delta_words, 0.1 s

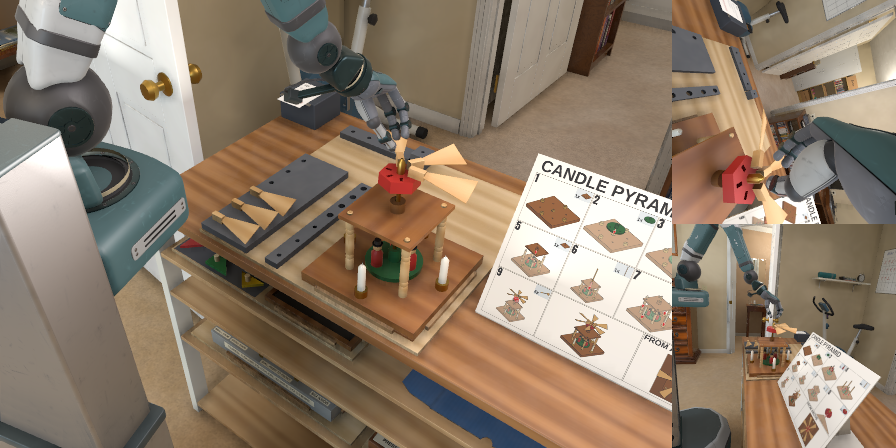R 94 543 897, 41 89 -19, 46 -2 89, 22, tips 15 28 124, 24 65 126, 7 66 125. Base. Camera 843, 0 63 78, 100 1 0

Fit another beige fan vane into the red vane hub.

R left 39 down 23 away 32 tipaway 5 cw 1 tipleft 5 open 1t500500500i500500500m500500500 B500500500
